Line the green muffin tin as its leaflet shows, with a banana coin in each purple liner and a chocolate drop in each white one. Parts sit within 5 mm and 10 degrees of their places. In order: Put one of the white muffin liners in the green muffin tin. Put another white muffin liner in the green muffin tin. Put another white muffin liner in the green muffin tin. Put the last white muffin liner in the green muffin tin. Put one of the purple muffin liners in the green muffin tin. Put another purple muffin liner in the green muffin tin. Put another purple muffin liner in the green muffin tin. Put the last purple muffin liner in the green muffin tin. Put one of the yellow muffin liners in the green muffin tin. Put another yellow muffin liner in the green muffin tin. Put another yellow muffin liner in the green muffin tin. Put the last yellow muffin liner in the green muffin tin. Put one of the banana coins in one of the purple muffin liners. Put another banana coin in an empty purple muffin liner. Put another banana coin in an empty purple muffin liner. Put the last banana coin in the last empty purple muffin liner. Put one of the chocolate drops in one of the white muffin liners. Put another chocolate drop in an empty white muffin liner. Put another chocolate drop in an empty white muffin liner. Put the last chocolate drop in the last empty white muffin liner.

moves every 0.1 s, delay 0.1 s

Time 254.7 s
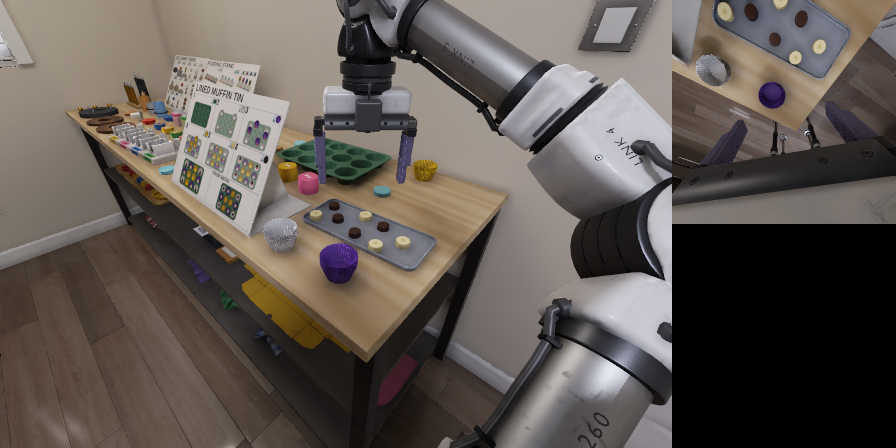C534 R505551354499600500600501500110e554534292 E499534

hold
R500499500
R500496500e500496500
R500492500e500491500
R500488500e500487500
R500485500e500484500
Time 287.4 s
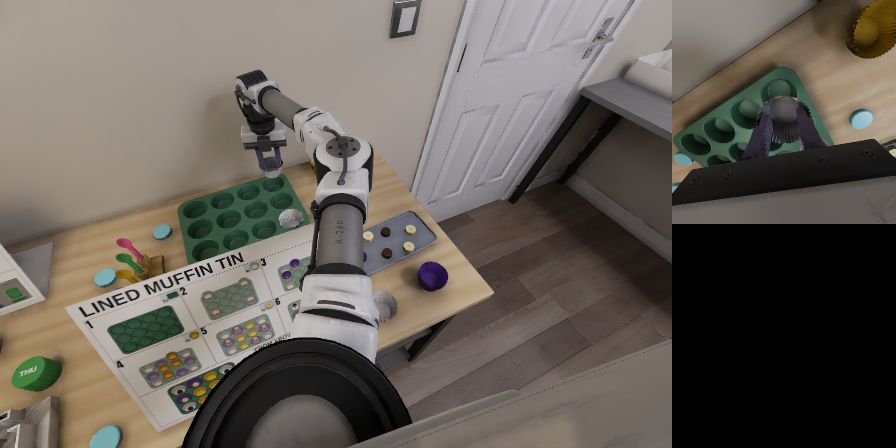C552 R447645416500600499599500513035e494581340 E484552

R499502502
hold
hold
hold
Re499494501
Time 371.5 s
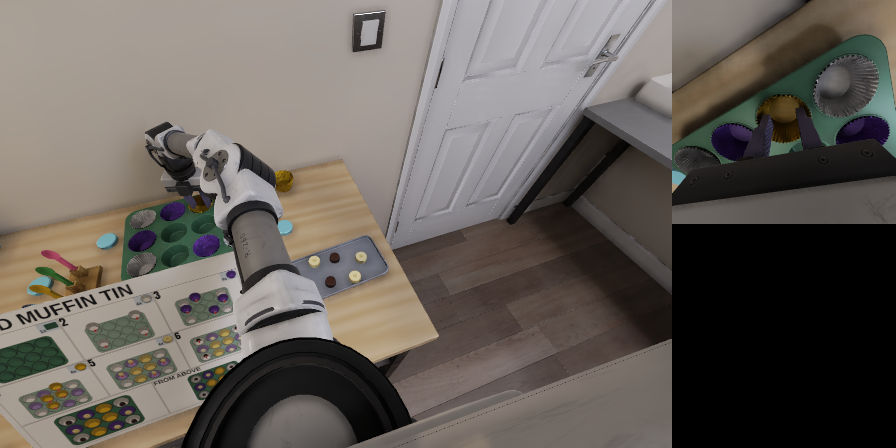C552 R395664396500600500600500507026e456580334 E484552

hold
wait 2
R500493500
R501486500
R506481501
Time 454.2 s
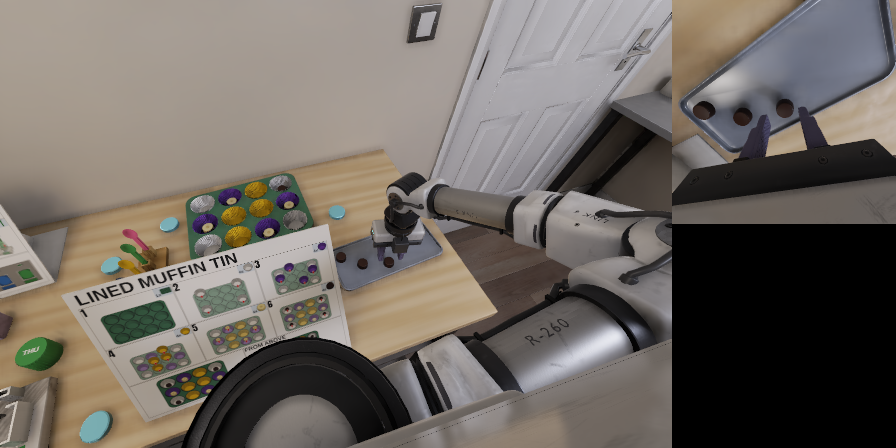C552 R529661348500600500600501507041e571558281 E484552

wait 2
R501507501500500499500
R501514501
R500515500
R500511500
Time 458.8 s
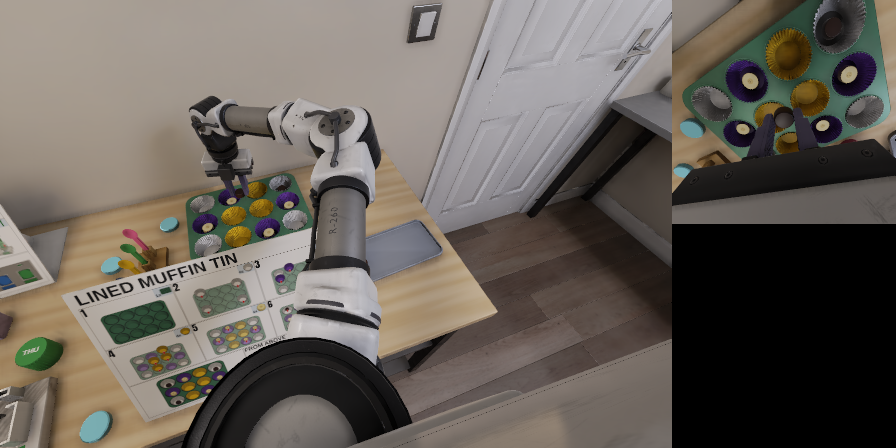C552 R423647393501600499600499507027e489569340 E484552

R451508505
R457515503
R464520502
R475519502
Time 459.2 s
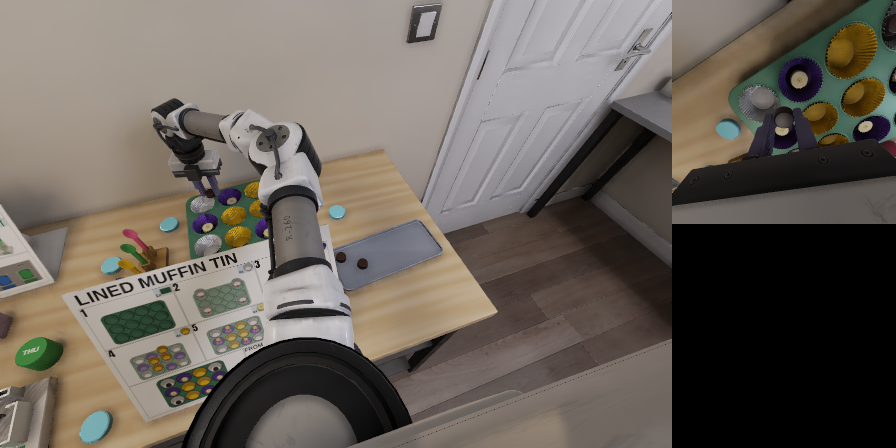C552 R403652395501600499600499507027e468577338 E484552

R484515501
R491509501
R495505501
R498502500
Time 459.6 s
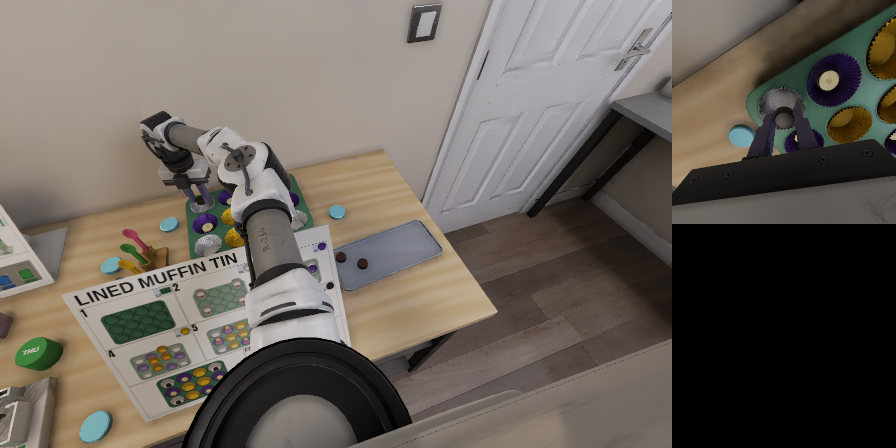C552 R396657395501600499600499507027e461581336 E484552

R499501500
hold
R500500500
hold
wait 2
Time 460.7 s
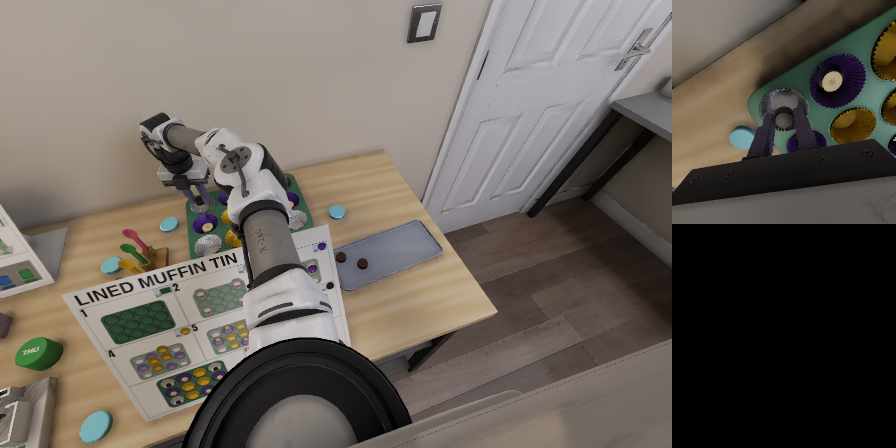C552 R396658395501600500600499507027e461581336 E484552

Re488474495
hold
hold
hold
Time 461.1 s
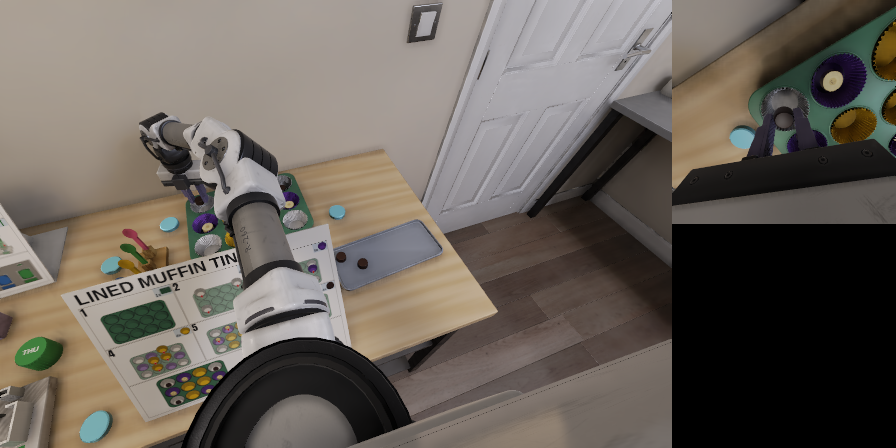C552 R396657395501600500600499507027e458574335 E484552

hold
hold
R501505500
R501511501501500501500
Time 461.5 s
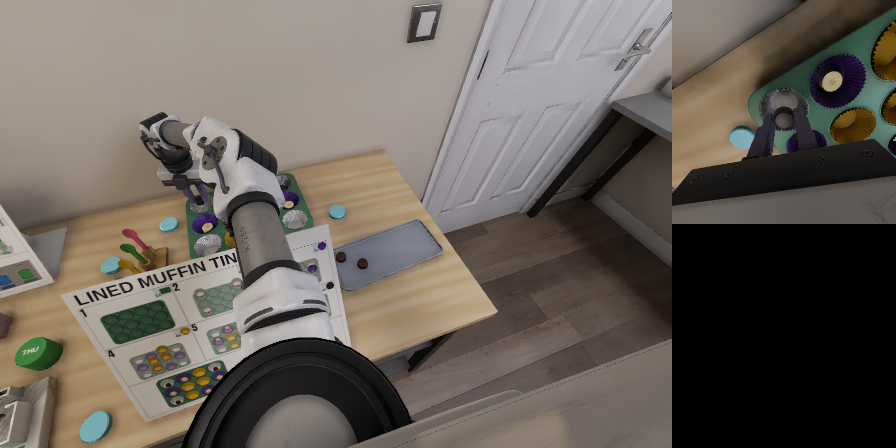C552 R396658395501600500600499507027e458575335 E484552

R501515501
R500516501
R500513500
R500509500
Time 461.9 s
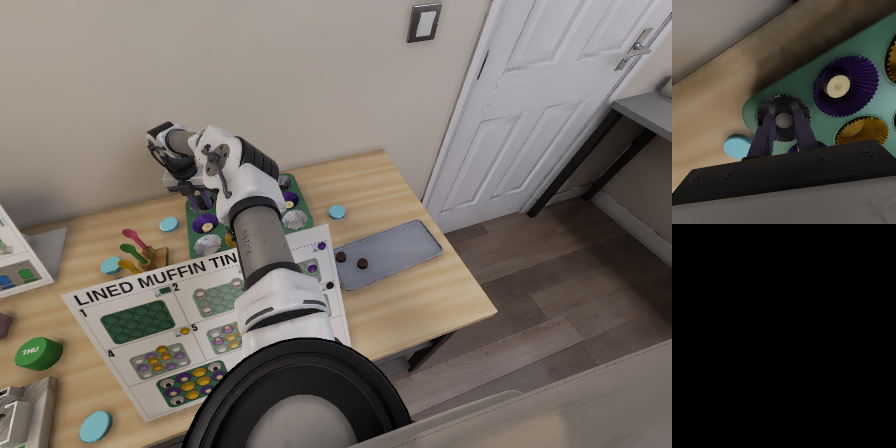C552 R396665395500600500600500507027e457578335 E484552

R500505500
R499502500500499500503
hold
R500500500500500500500
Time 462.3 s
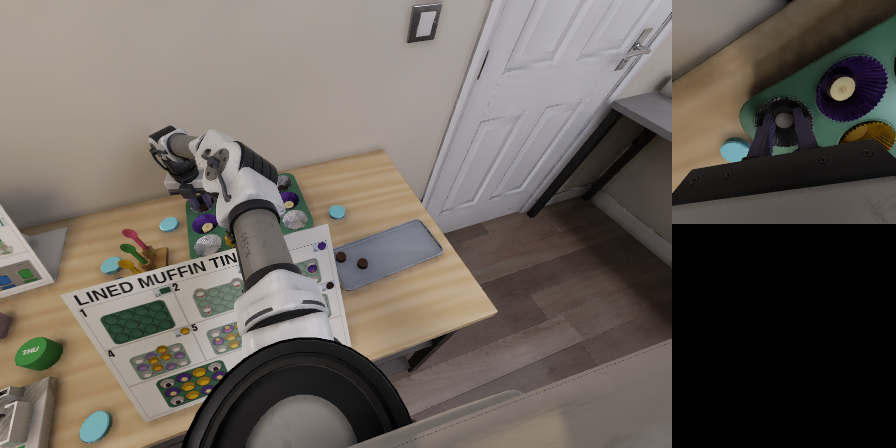C552 R396666395500600500600500508029e457579335 E484552

hold
R500500500500500500497
R500500500
hold
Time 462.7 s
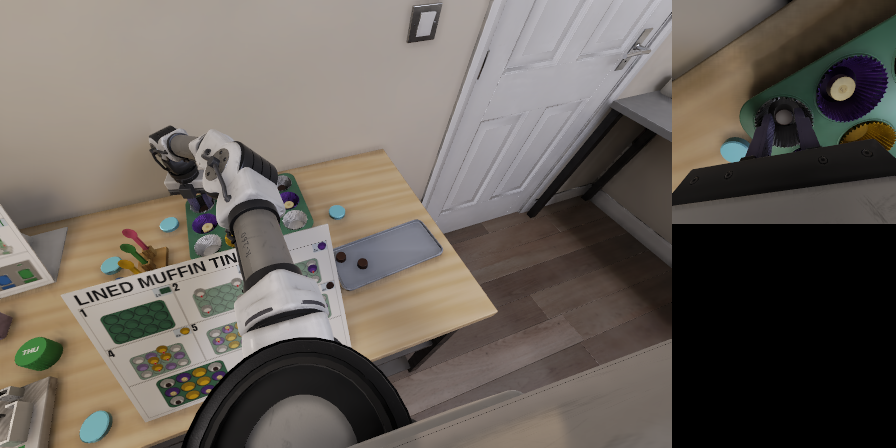C552 R396666395500600500600500508027e457579335 E484552

hold
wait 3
R500492500
R501484500
R503477501
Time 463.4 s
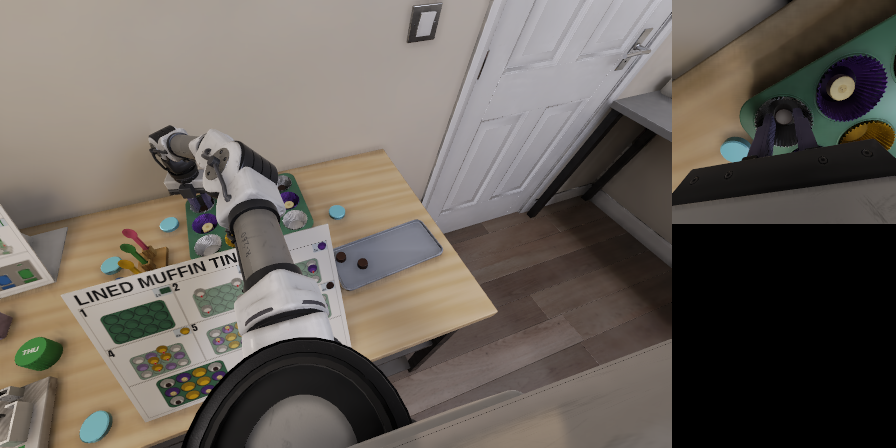C552 R396664395500600500600500508026e458577335 E484552

R507474501
R519473503
R532474505500500500514e531470506
R543477507
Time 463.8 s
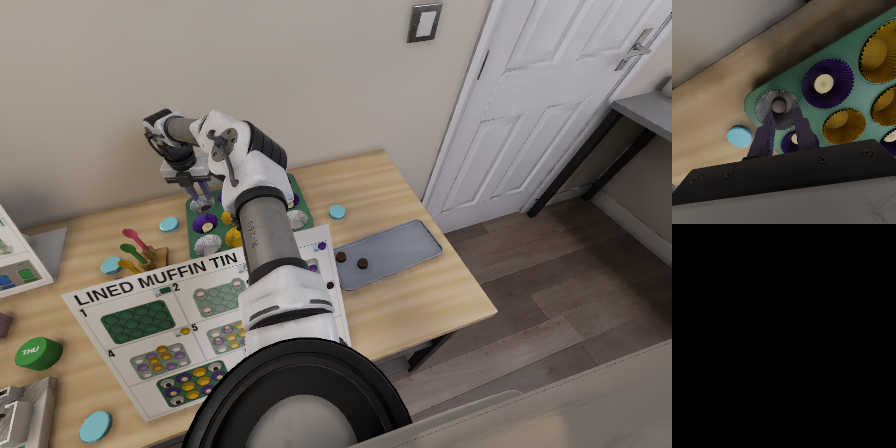C552 R402653396500600501600500508026e467566337 E484552

R549481506
R552487504
R554491502e551488501
R555496499
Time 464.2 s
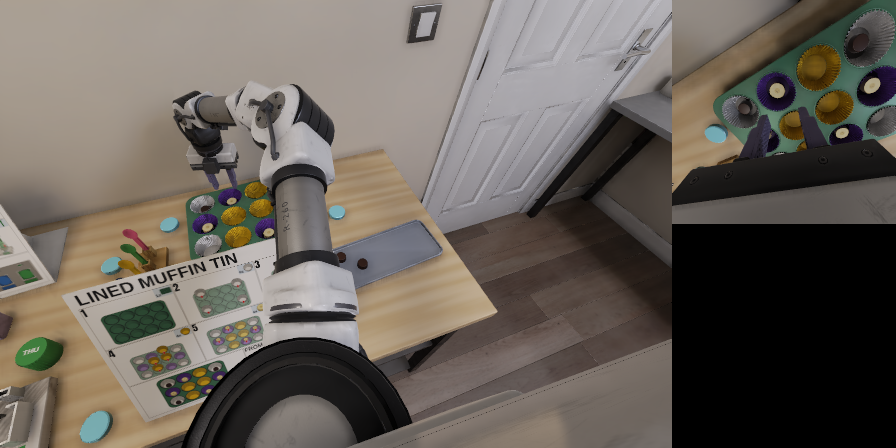C552 R423645398500600501600500508040e488558338 E484552

R555500496
R554502492e547493493
R553501490e549496490
R553501487e547494487
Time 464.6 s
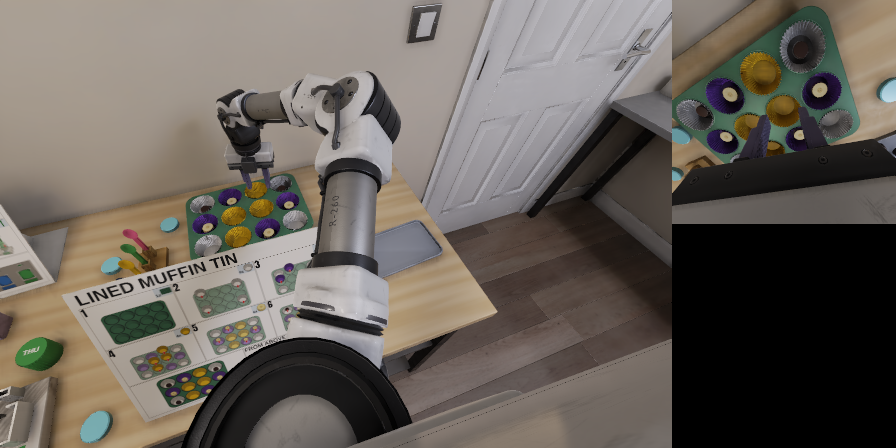C552 R444645396500600501600500508040e504555336 E484552

R552502483e545493484
R551502479e547498481
R549501477e546498478
R548501474e545499475
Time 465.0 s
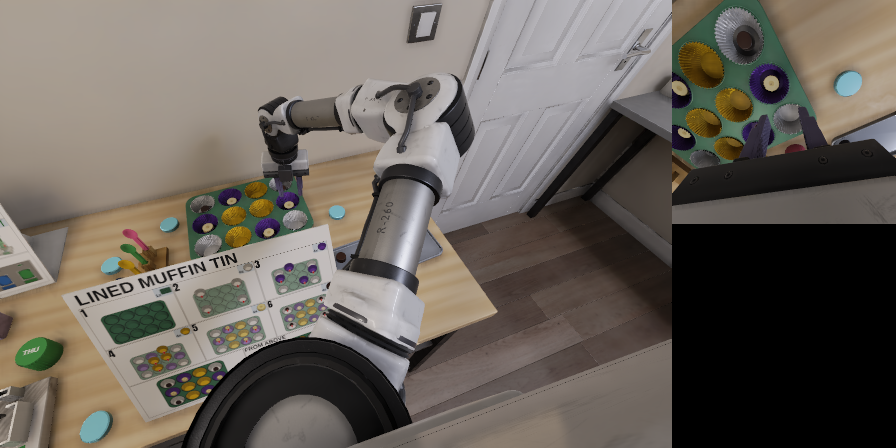C552 R470646388499600501600501508040e530552326 E484552

R546502471e545502472
R544502468
R542502465e539499466
R541501463499500499500e539503463
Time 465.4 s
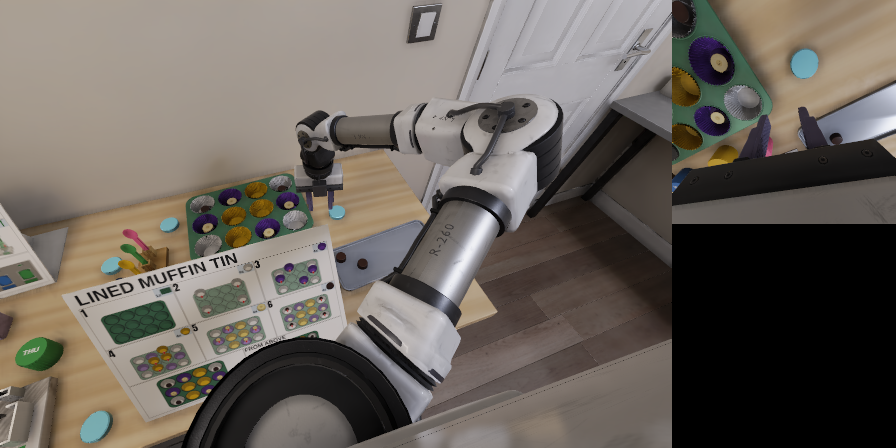C552 R487646376499600501600501508040e545552316 E484552

R539502461e535500461
R536504460e530497460
R533508460e531509459
R525518468e525517469
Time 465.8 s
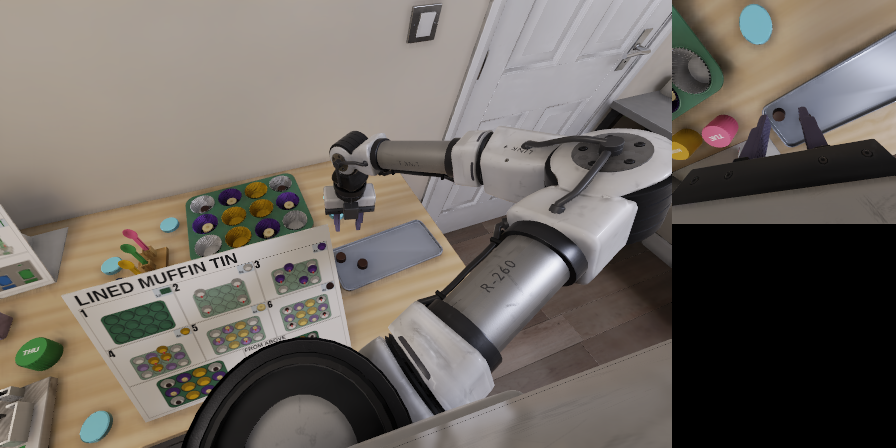C552 R504647359500600501600500508040e560551299 E484552

R517528478
R509528487
R505522493
R503514497
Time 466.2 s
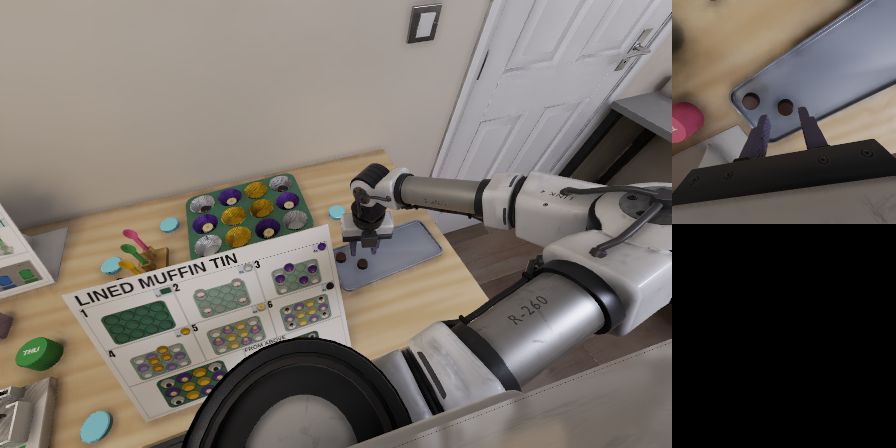C552 R512657348500600500600500508040e568558290 E484552

R501508499
hold
hold
hold
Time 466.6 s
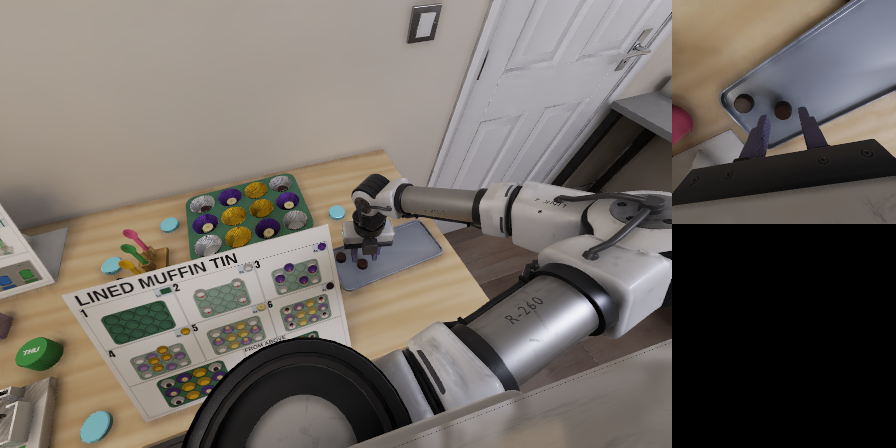C552 R513661348500600500600500508040e568561290 E484552

hold
hold
R499507500
R499514499
R499514499
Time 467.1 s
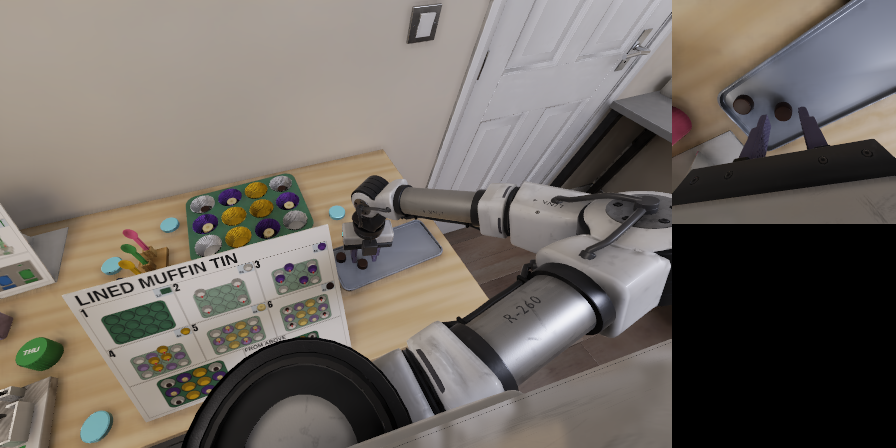C552 R512664348500600500600500508040e568562291 E484552

R499511499
R500508500
R500505500
hold
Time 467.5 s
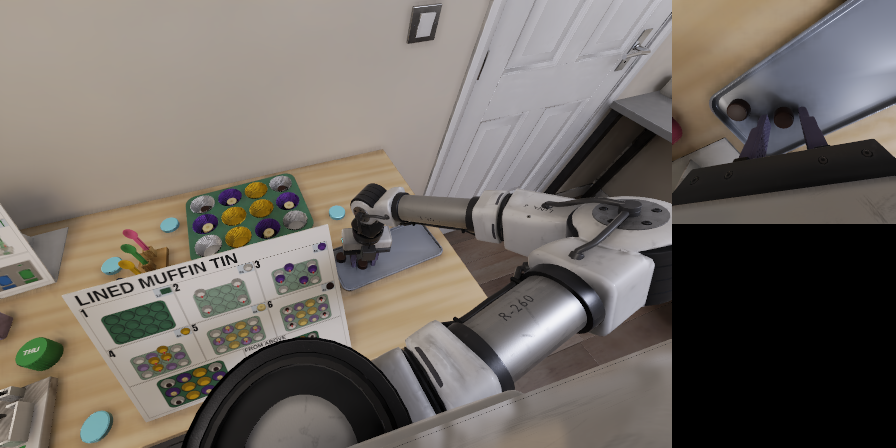C552 R512668347500600500600500508040e568565292 E484552

hold
R500500500500500500485
hold
hold
hold
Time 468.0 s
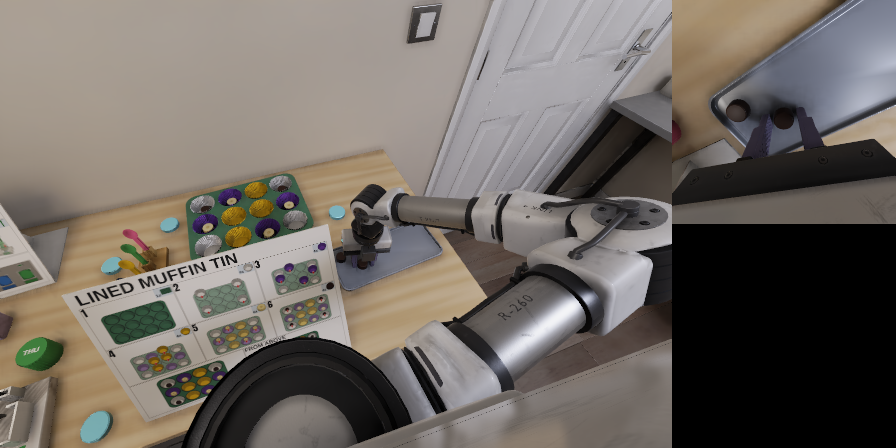C552 R512668347500600500600500508028e568565292 E484552

hold
hold
R500493500
R500485500
R499476500
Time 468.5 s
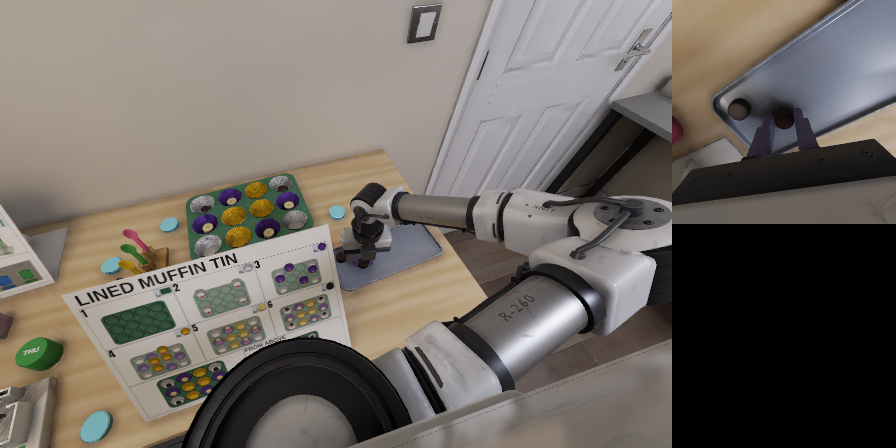C552 R512665347500600500600500508027e568563291 E484552

R497468500
R495459500
R492452500e498477490
R491450501e502490489
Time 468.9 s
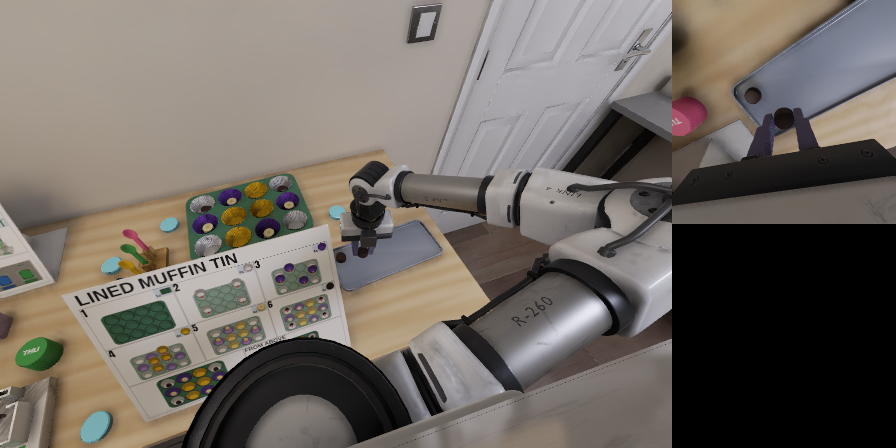C552 R510647348500600501600500508027e567553287 E484552

R490450501e501492492
R486452502e499494498
R481455502e497498505
R470467503
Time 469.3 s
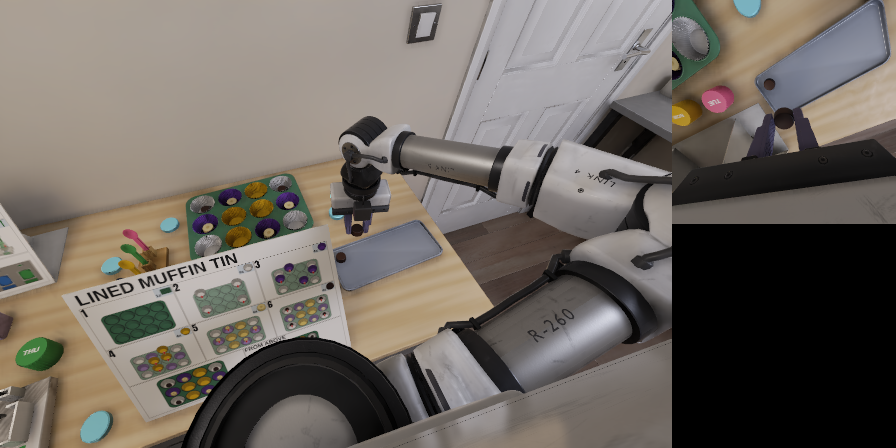C552 R504626348500600501600500508027e567550286 E484552

R459479505
R451491506e480509539
R449500506e478516542
R450507505
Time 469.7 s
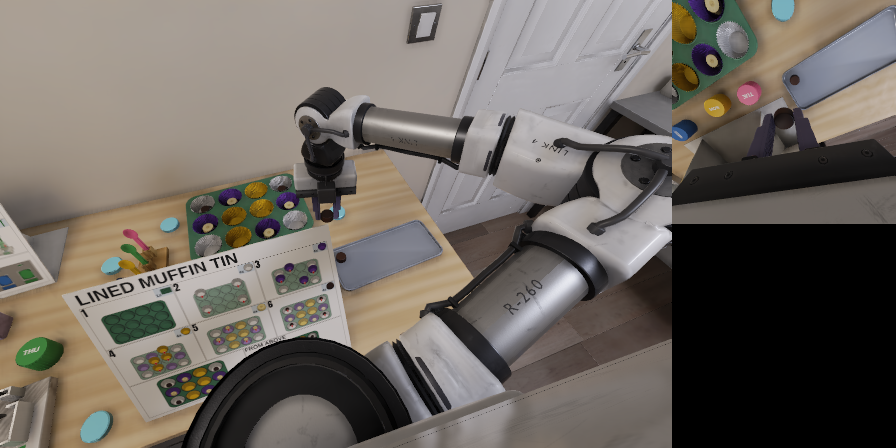C552 R484621351500600500600500508027e559552301 E484552

R451511505
R451516505
R453519505
R454521505
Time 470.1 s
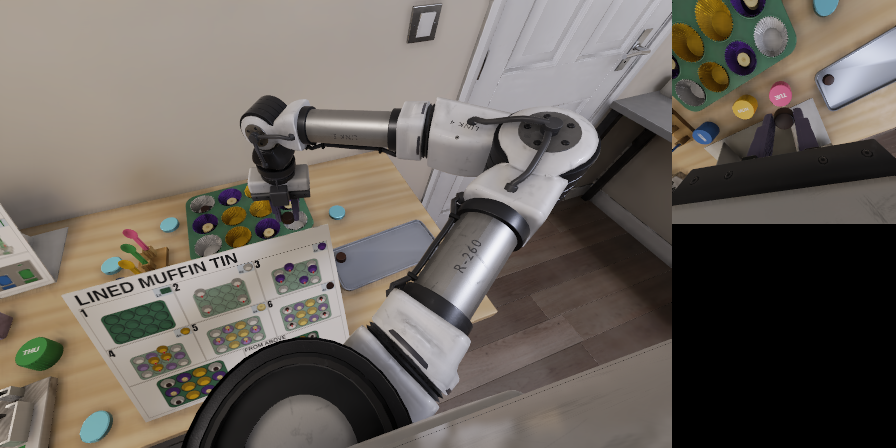C552 R463627353500600500600500508027e544555317 E484552

R454522505
R454522505
R454522505
R454521505
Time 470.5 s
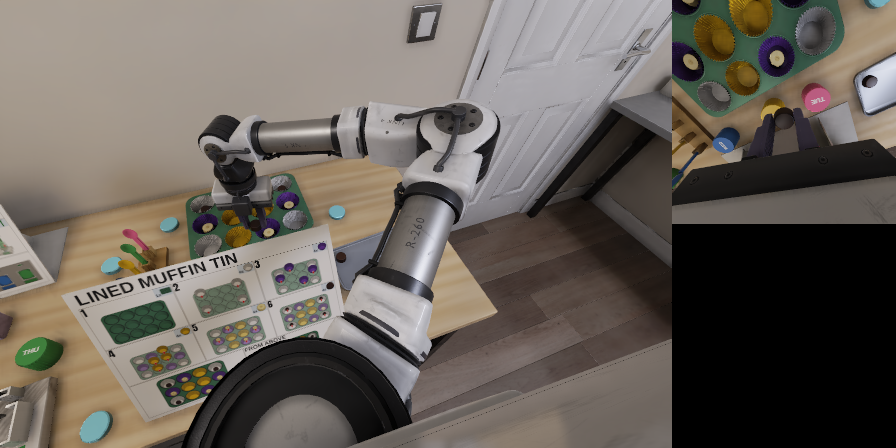C552 R445636355500600500600500508027e531559327 E484552

R454521504
R454522505
R455522505
R461523504
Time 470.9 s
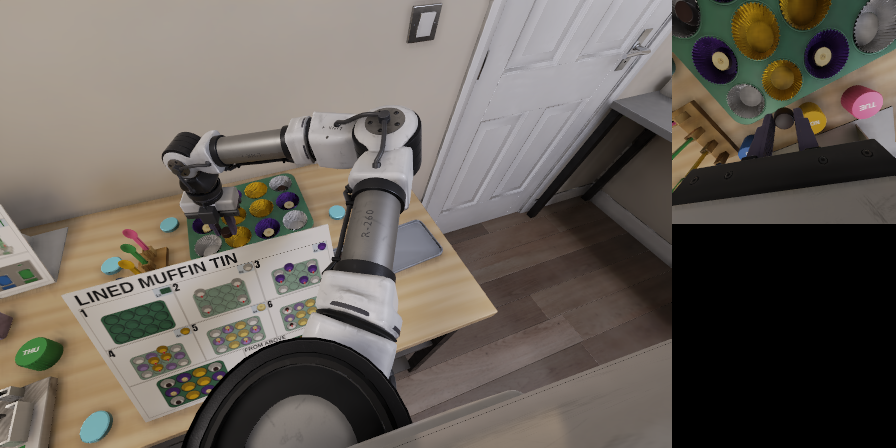C552 R425646357500600499600500508027e512566336 E484552

R467522503
R476519503
R484515502
R492510501
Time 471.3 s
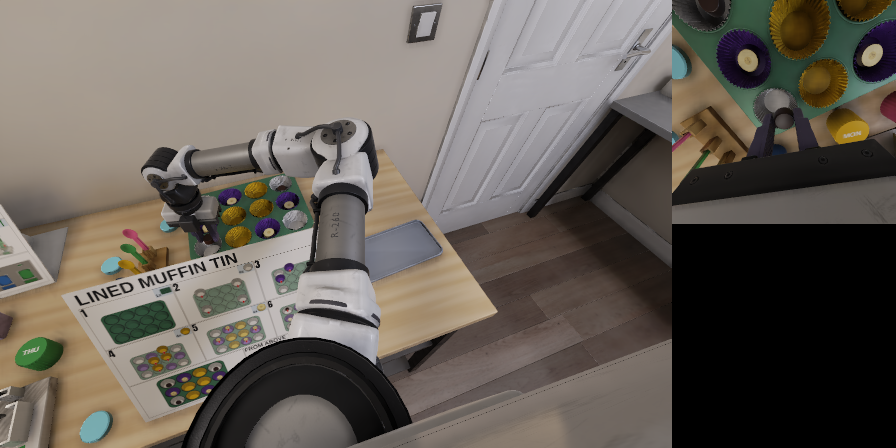C552 R412655359500600500600500508027e498572340 E484552

R496505501
hold
hold
R500500500
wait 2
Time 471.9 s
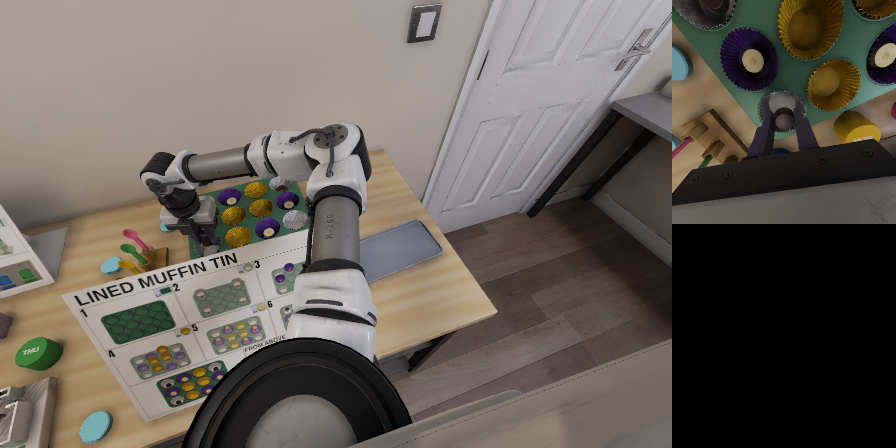C552 R410657359500600500600500508027e495574340 E484552

R499506498
R498512497
R498516498500500501500
R500516500
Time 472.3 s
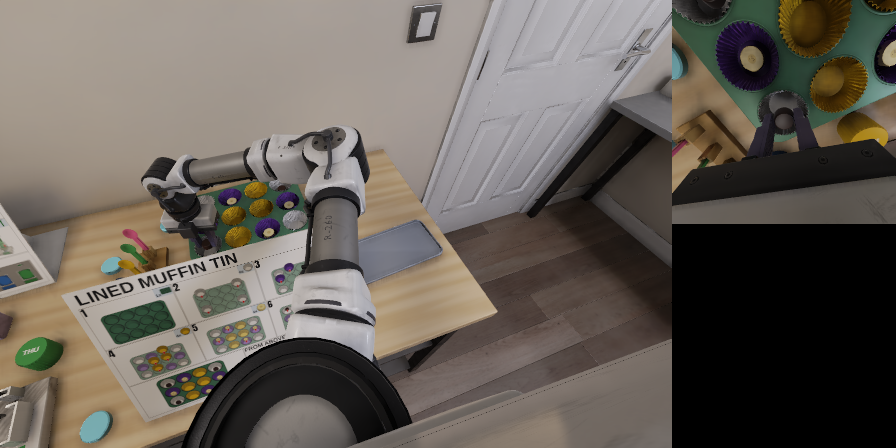C552 R410661358500600500600500508027e494577340 E484552

R501513501
R500509500
R499506500
R500503500500500500503
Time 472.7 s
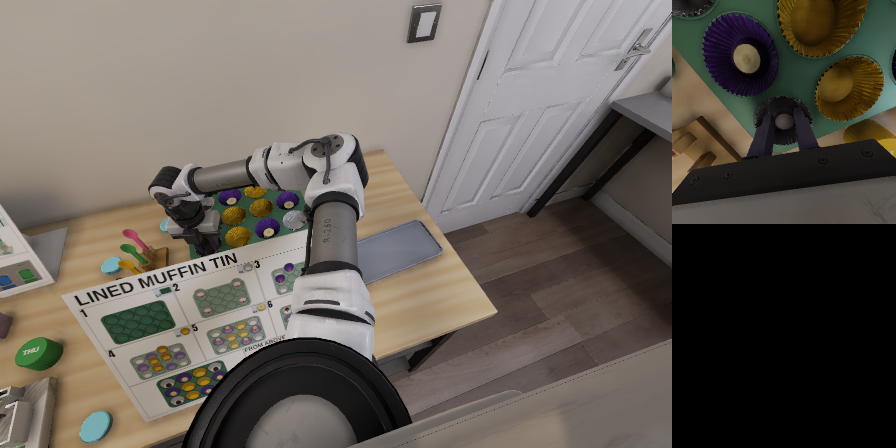C552 R410666358499600500600501508027e494579340 E484552

hold
hold
hold
R500500500500500500497
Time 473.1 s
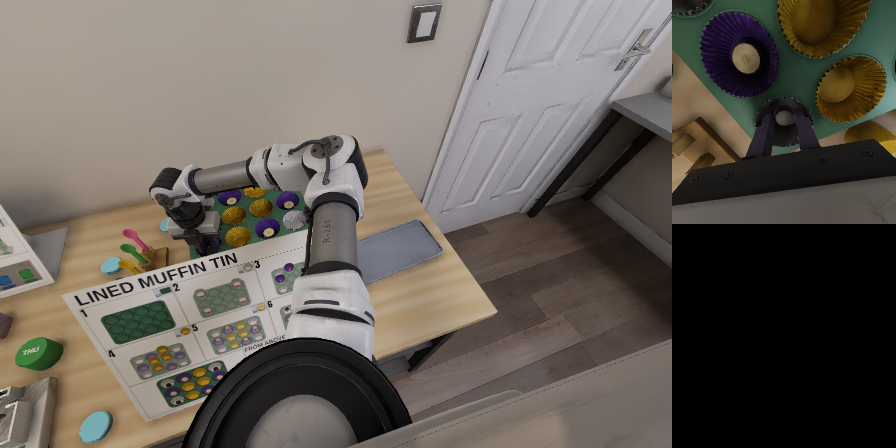C552 R410666358499600500600501508029e494579340 E484552

hold
hold
hold
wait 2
R500492500500502500500
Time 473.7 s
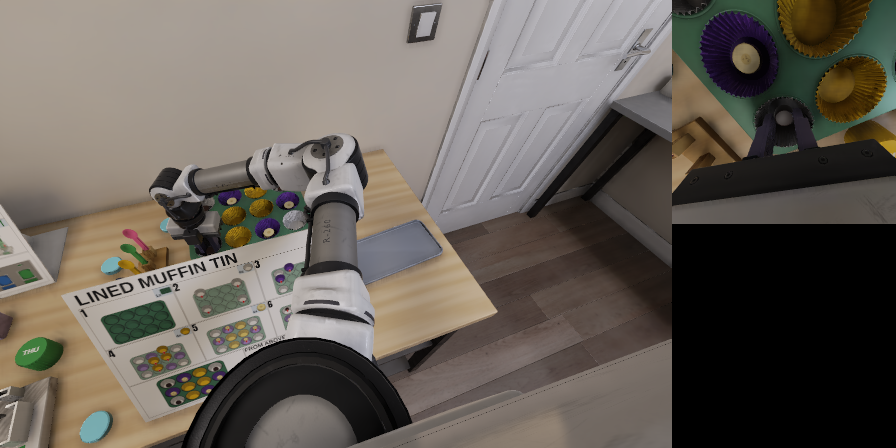C552 R410666358499600500600501508026e494579340 E484552

R501484500500504500500
R503478500500505500500
R507475499500506500500
R519475499500508500500
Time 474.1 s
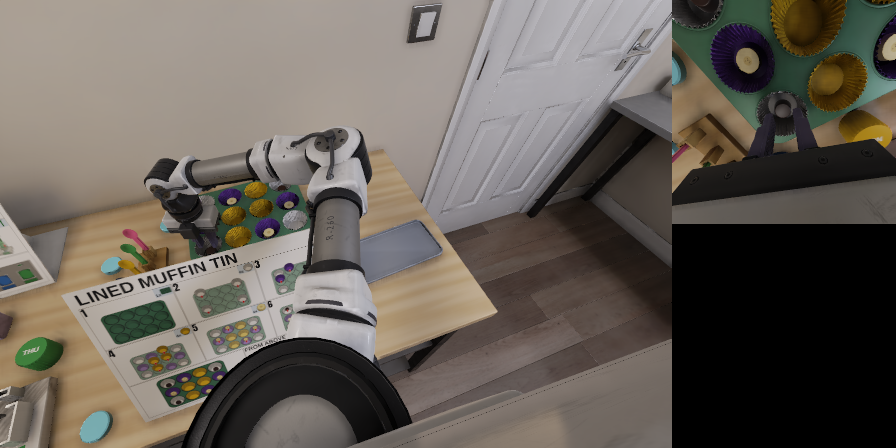C552 R411657358499600500600501500026e497574340 E484552

R533478498500510500514
R544484497500511500500
R551490497500512499500
R553495496499512499500
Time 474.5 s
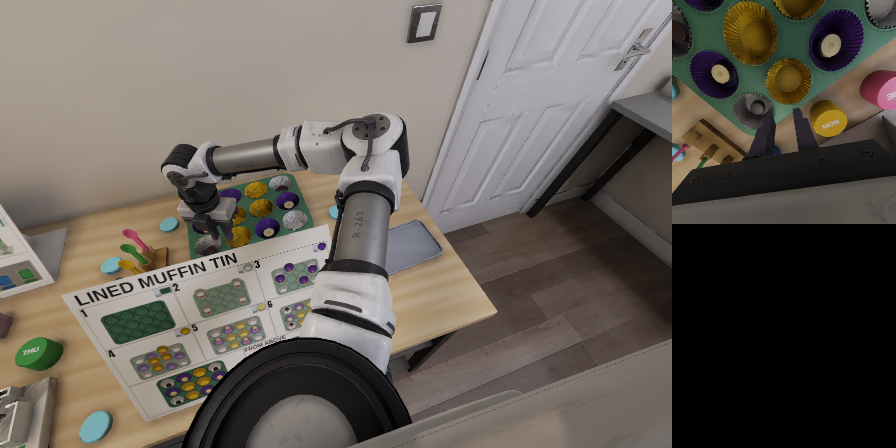C552 R429650357499600501599501484035e514567336 E484552

R554497496499512500500
R554498497500512500500
R554499497500513500500
R553499496499513500500
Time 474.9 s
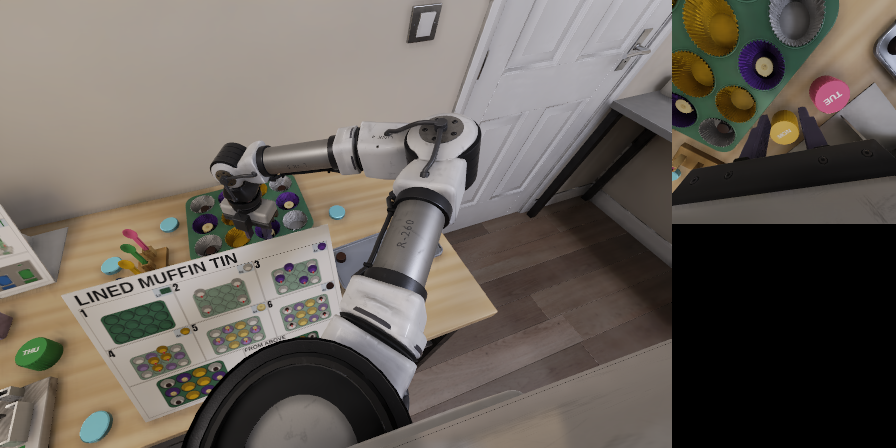C552 R450649355499600501595501468040e530564329 E484552

R553499496499512499500
R554499497500512499500
R554500497500512500500
R554502496500512500500
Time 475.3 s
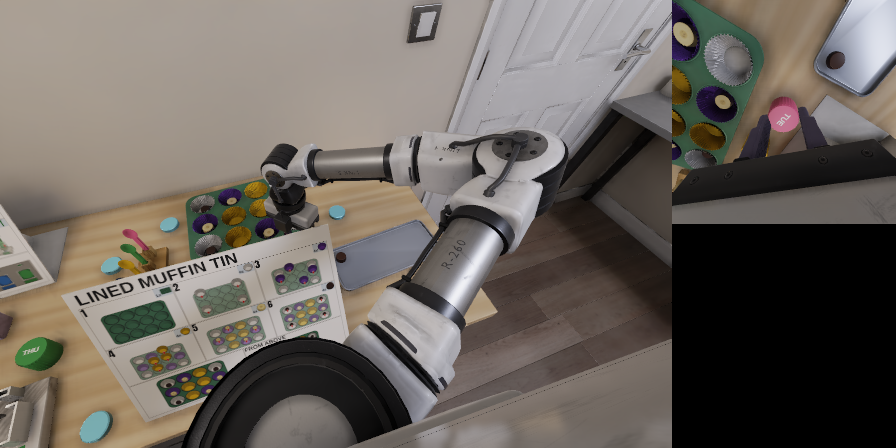C552 R476648353499600501586501449040e552561312 E484552

R551505496499512500500
R542515497499511499500
R531525499500510499500
R519526500500508500500
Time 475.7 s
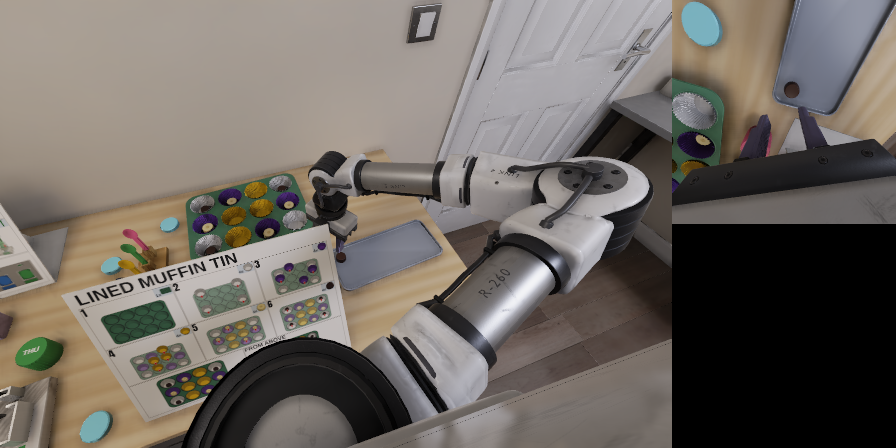C552 R493653352500600500577500437040e560561303 E484552

R511520500500505500500
R505512500500503500500
R502507499
R501503500
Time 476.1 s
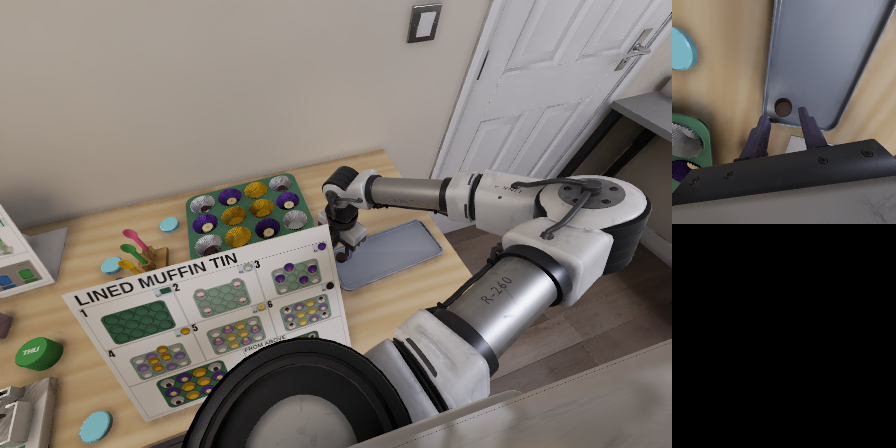C552 R498661352499600500573500431040e563566300 E484552

hold
R500500500
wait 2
R501505500
R502510500500500499500
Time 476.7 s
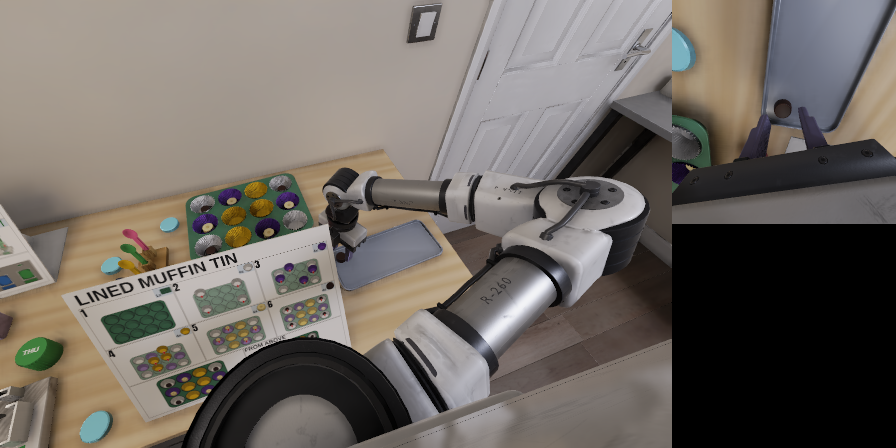C552 R498661352499600500573500431040e563566301 E484552

R502511500
R501509500
R500506500
R499503500e502506499
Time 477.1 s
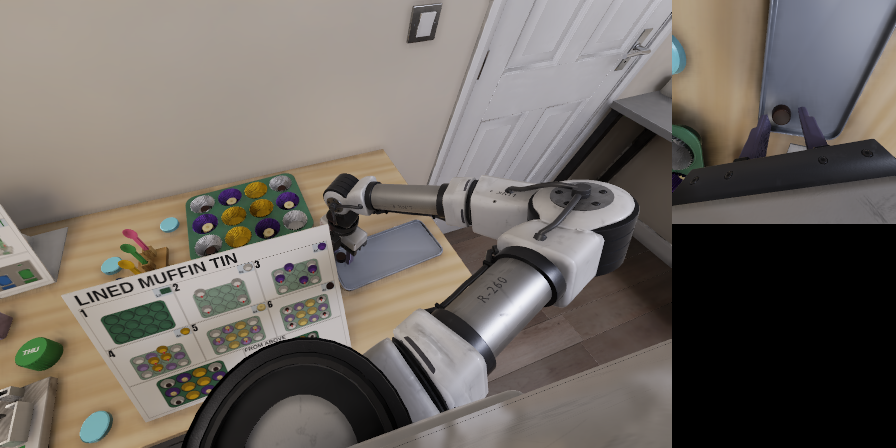C552 R499666352500600500573500431040e562568301 E484552

R500502499e501504499
R501501499e501501499
hold
R501500500
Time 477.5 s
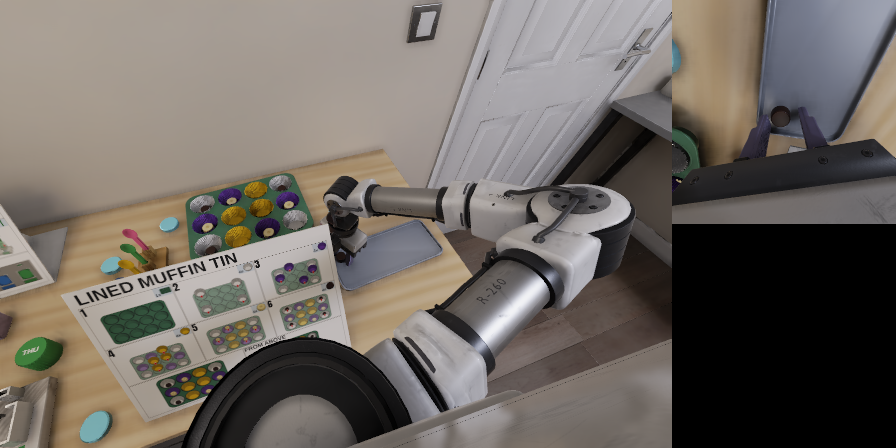C552 R499667351500600500573500431040e563570301 E484552

R501503499
R500504500
R500503500
hold
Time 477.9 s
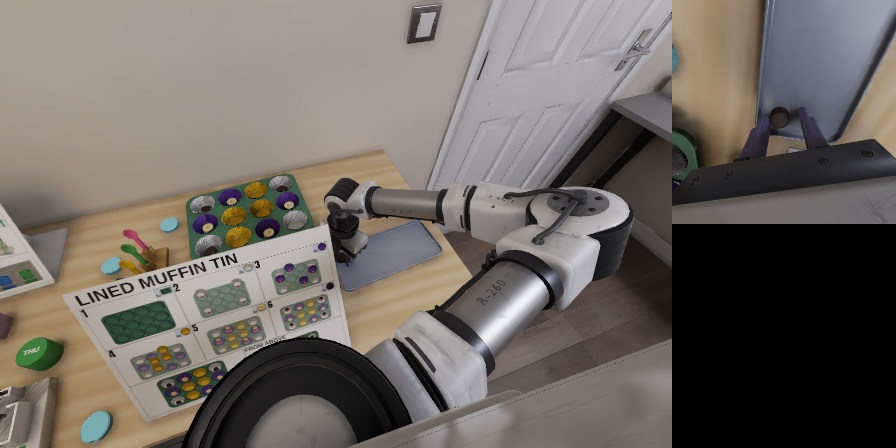C552 R499668351500600500573500431040e563570301 E484552

hold
R499500500501500500485
hold
hold
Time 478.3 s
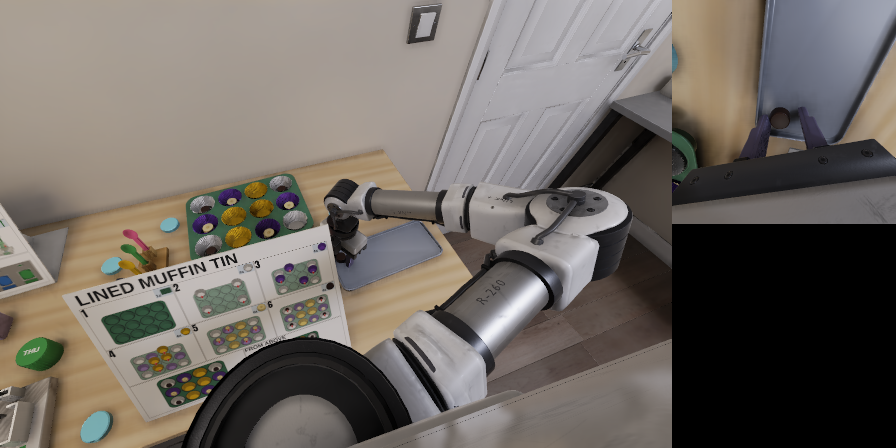C552 R499668351500600501573500431040e563570301 E484552

hold
hold
hold
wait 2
R500493500
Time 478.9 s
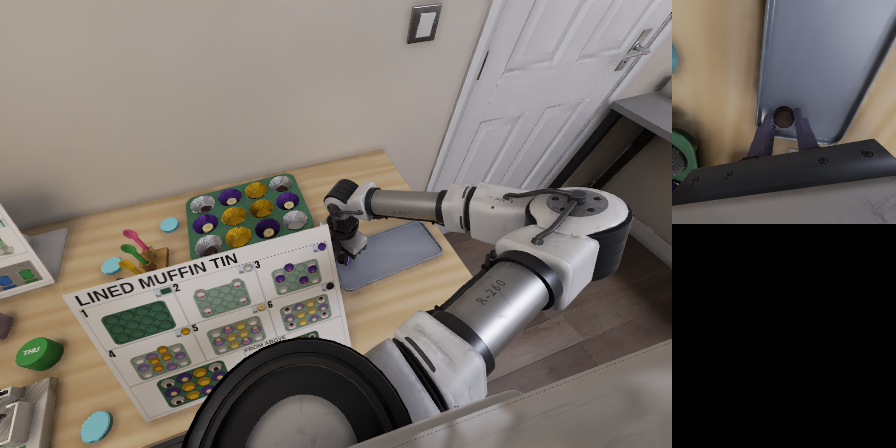C552 R499668351500600501573500431027e563570301 E484552

R500485500
R498476502
R493469505
R485464512499499500500
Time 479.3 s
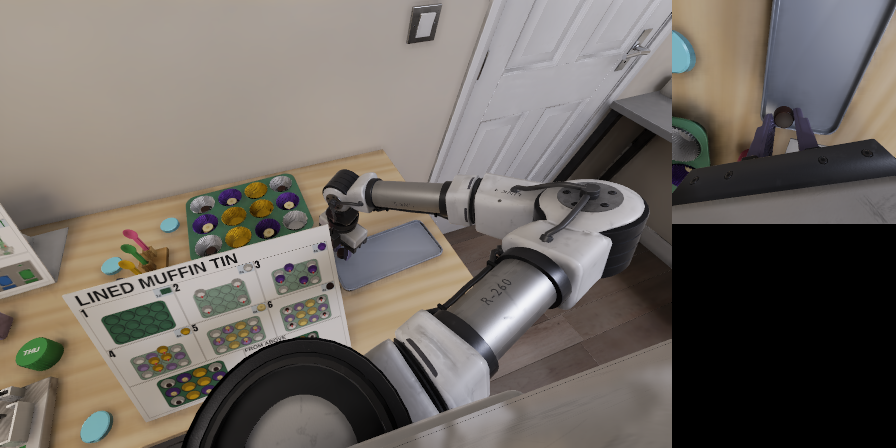C552 R498660352500600501572500431027e563567300 E484552

R477465519499497500500
R469477527500494500500
R463490531500492500500
R460499533500491500500
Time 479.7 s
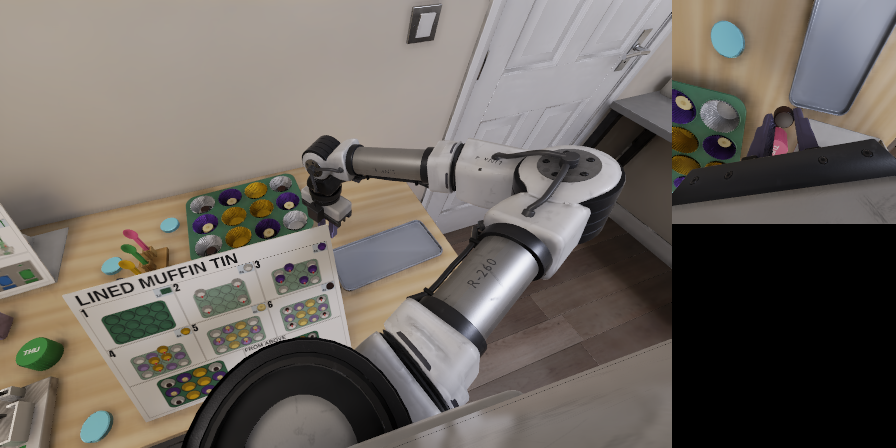C552 R485648363500600500578500437027e553561311 E484552

R460505533500491500500
R465512530500492500500
R472517524501495500500
R480517517501497500500
